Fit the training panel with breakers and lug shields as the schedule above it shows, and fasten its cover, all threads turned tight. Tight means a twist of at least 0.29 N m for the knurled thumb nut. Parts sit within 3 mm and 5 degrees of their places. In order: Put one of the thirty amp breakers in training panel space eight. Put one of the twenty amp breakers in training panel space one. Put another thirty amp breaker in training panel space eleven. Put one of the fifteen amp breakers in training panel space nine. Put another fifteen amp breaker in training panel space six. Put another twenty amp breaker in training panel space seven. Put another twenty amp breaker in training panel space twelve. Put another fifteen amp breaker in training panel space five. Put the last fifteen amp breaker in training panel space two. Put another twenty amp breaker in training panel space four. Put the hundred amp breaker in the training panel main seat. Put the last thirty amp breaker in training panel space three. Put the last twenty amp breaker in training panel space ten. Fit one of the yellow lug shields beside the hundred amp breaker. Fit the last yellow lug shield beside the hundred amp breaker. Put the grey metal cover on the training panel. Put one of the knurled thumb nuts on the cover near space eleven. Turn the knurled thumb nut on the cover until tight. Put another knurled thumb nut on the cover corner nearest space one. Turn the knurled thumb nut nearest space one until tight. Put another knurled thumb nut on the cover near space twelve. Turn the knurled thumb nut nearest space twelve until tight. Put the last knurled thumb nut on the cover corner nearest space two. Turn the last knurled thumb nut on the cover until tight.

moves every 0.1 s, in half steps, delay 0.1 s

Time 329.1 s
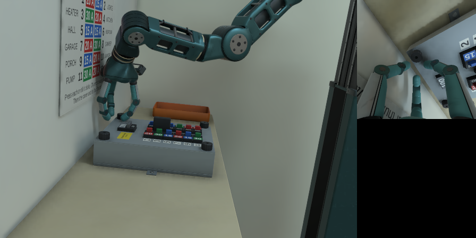C513 R463554483493600501546504411033t500475653i522512652m479512653e536500494

R503498511
R507498511
R525500513
R545502518
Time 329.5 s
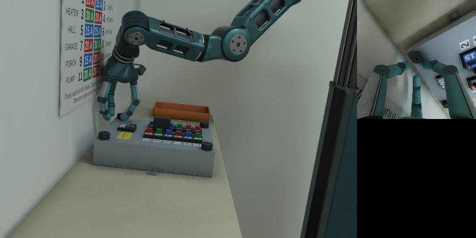C513 R465554486493600500546503411033t500475653i521512652m479512653e538502495

R555502526
R558504535
R530502539t500508497
R480496537t500506498i502501501
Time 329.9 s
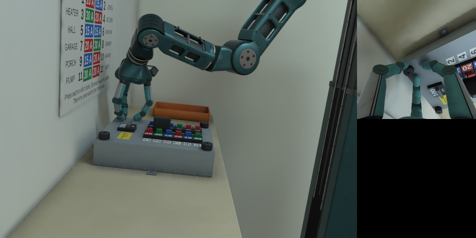C513 R473554492493600500546503411033t500474653i520512652m479512653e546509499

R447500534t500501500
R439502531
R471504501m507496497
R509502466500494500500
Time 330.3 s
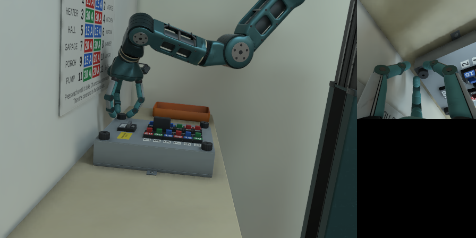C513 R464554496494600500546503411033t500475653i521512652m478513653e539505500

R520498466501458494500m501500500
R512498477501426487500
R500500493501442491500
R496502500501478498500
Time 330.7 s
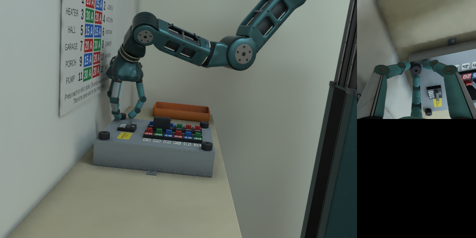C513 R467554491500600500575500434033t500475653i522513653m479512653e542507500

R498502503500496500500
hold
hold
hold
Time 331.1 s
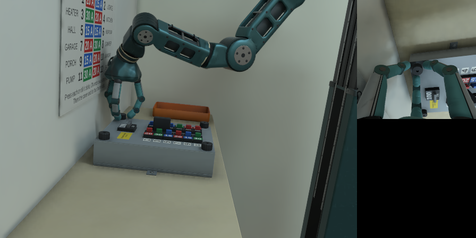C513 R467554492500600500576500435033t500475653i522513653m479512653e542507500

hold
Rt500506500i495497500m505497500
hold
R499500502t500506500i495497500m505497500
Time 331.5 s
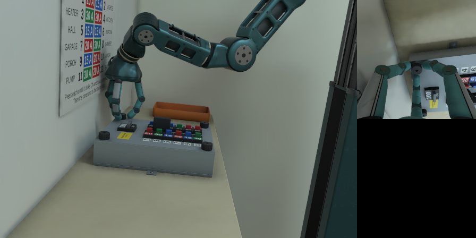C513 R467554491500600500576500435026t500480653i519511653m482511653e543507500

Rt500506500i495497500m505497500
Rt500506500i499500500m505497500
Rt500507496i490494495m510495495
Rt500521487i472484481m527485481
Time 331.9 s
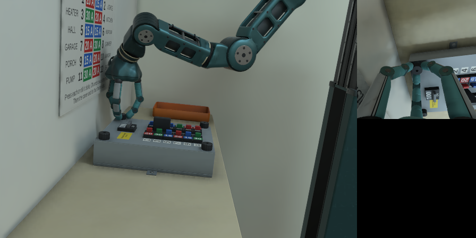C513 R467554492500600500576500435020t500483653i517510653m484509654e542507500

Rt500532477i460477464m539478464
R500498500500524500500t500527483i466480473m533481473
R501498498500566500500t500529481i463478469m535480470
R501498498500594500500t500531478i460477463m538478465
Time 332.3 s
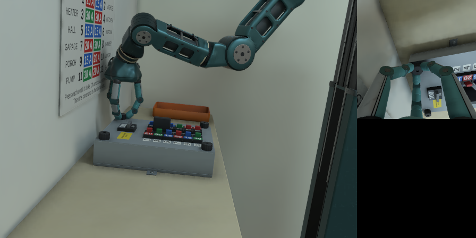C513 R467555492500600500560500420017t500485651i516509652m486508652e540505499

R501498498500604500500t500534475i457475458m540477460
R503496499500584500500
R502496497500542500500
R502496497i457475459m540478461
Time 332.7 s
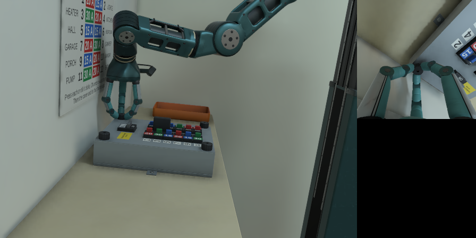C513 R467555492500600500509500400016t500486651i517510652m487507651e531497496

hold
R502496497500502500500
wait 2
Rt500518490i474485483m524487484
Rt500501500i499500500m501500500
Rt500499500i501500500m499500500
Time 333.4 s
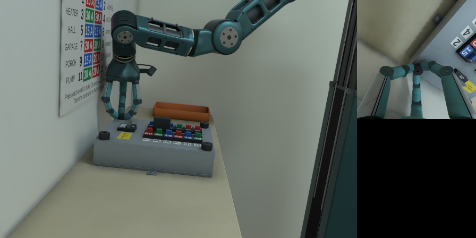C513 R467555492500600500509500400017t500486651i517510652m487508651e531496496

Rt500499500m499501500
Rt500499499i500500499m499501499
Rt500499499i501501499m499501499
Rt500495500i504502500m495503500
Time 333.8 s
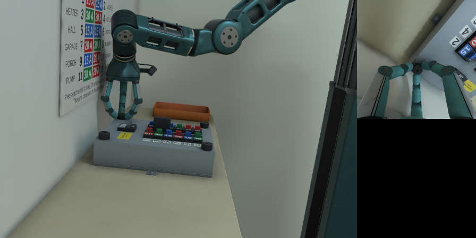C513 R467554492500600500508500400023t500482652i519511652m484509651e531496496

Rt500493500m495503501
Rt500493500i502501500
Rt500497501
R500500500m499501500
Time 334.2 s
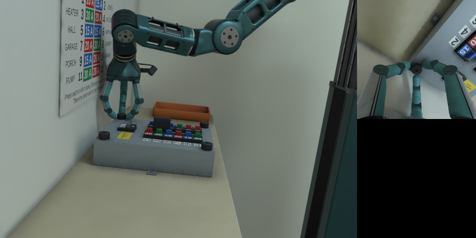C513 R467554491500600500508500400033t500474652i522513652m479512652e531496495

hold
hold
R500500500500456500500
R501500498500412500500
R503500499500396500500
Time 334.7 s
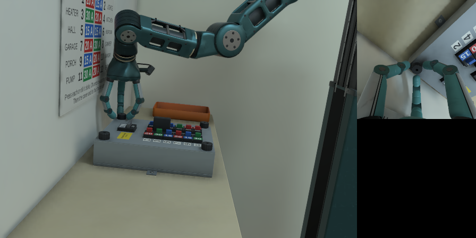C513 R467554491501600500539500408033t500475653i522513652m479512652e536501497

R502500501499402502500
R501500503501440503500
R499500502502478501500
hold
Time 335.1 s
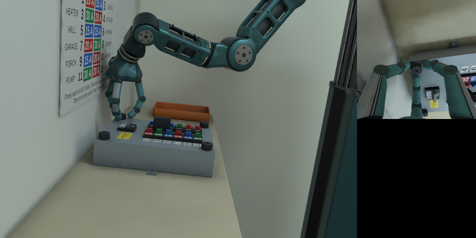C513 R467554492500600500576500435033t500475653i522513652m479512652e542507500

hold
Rt500503500i498499500m502499500
Rt500506500i496498500m504498500
hold
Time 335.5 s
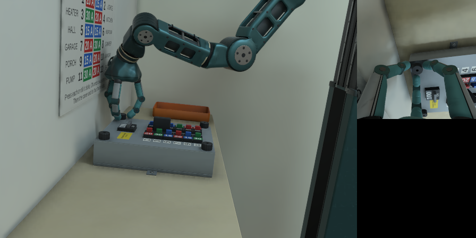C513 R467554491500600500576500435029t500478653i520512652m480511652e542507500

Rt500506500i496498500m504498500
Rt500506500i496498500m504498500
Rt500503500i496498500m504498500
Rt500500499i501500500m504498500
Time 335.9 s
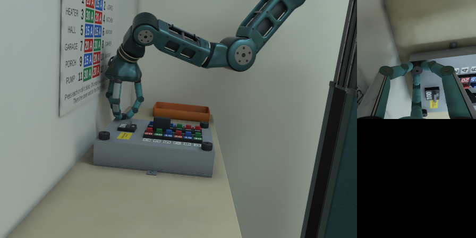C513 R467554492500600500576500435021t500482653i518510653m484509653e542507500

Rt500509496i490494495m508495496
Rt500524487i473484482m525485482
Rt500530482i466480474m532481474
R502500501498508499500m531482475
R503498499498544499500t500531480i463478469m534480471
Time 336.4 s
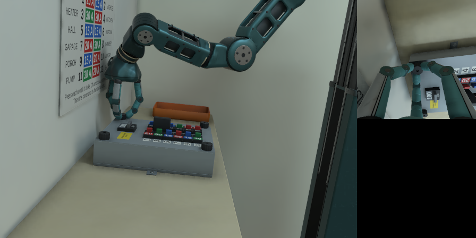C513 R467554491500600500575500434017t500485652i516510652m487508651e542507500

R503498499500582500500t500534477i460477464m537479466
R503500499500602500500t500536473i457475458m540477460
R502498497500602500500i457475459
R498498496502566501500t500535474i459476461
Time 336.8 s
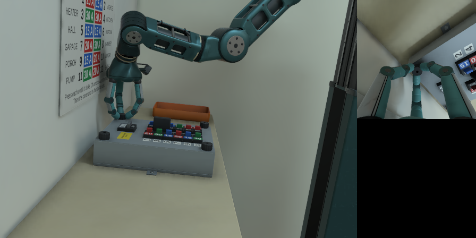C513 R468554492500600499520499402016t500486651i514508651m484509652e533499496

R496498495502528501500i461477462
R496498495500510500500
hold
R495498497t500528482i468482474m535480472
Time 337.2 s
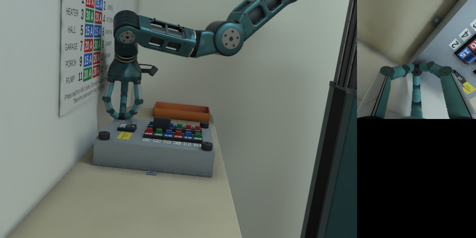C513 R468554492500600500510500401017t500486651i514508651m484509652e532497496

Rt500510495i487493493m514492493
Rt500499500i500500501m500500501
Rt500499500i501500500m499500500
Rt500499499i501500499m499501500
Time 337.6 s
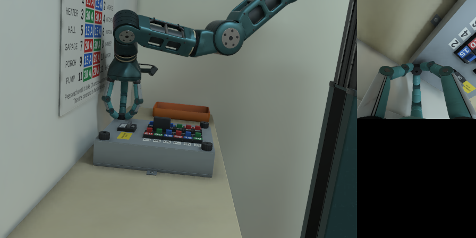C513 R467554492500600500509500400021t500482652i517510653m483510653e531497496

Rt500499499i501500499m498501500
Rt500495499i503502499m495503500
Rt500493500i504502500m497502500
Ri504503500
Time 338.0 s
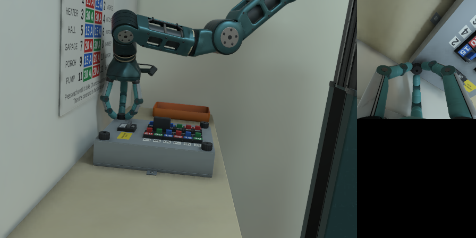C513 R467554492500600500508500400030t500478652i520511652m479512652e531496495

Rt500498501i502501501
Rm499500500
hold
hold
R504476500500496500500
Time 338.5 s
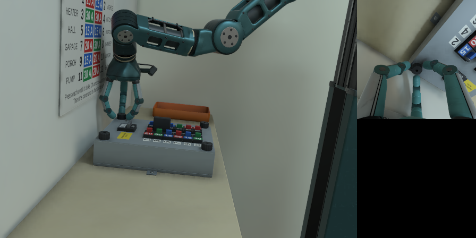C513 R467554492500600500508500400033t500476652i522513653m479512653e531496496

R511452502500492500500
R526446504500480500500
R543452507500468500500
R551456512500462500500
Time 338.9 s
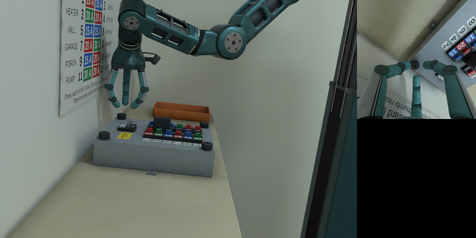C513 R472544492500600500522500402033t500476652i522512653m478512653e537502497

R551456512501462498500
R550458509501462498500
R548460510501464498500
R537466508500470500500
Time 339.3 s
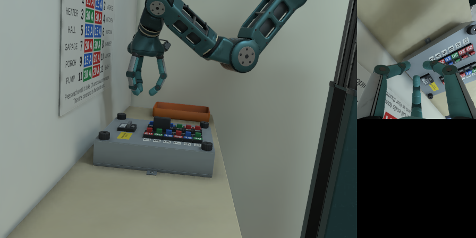C513 R483534495500600500548500412033t500476652i522512653m479512653e546509499

R526476504500478500500
R513488501
hold
hold
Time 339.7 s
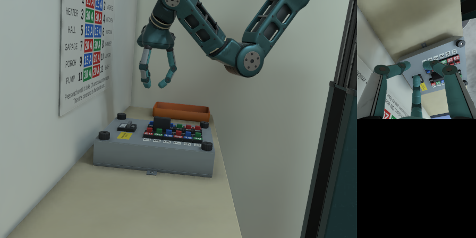C513 R487531495500600500557500418033t500476652i522512653m478512653e548510500

hold
hold
R502500501
hold
hold
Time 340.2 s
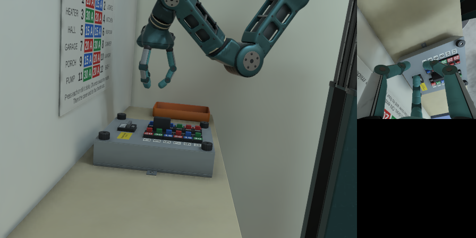C513 R487531495500600500556500417033t500476652i522512653m479512653e548510500

hold
hold
hold
hold
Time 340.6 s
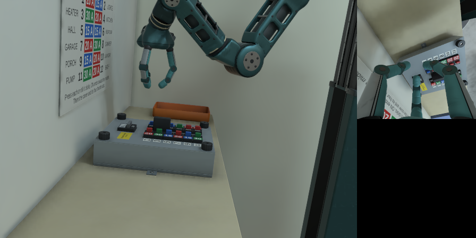C513 R487531495500600500556500417033t500476652i522512653m478512653e548510500

hold
hold
hold
hold
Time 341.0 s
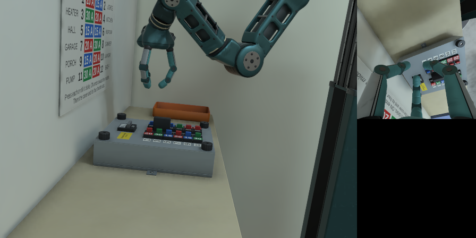C513 R487531495500600500556500417033t500476652i522512653m478512653e548510500

done
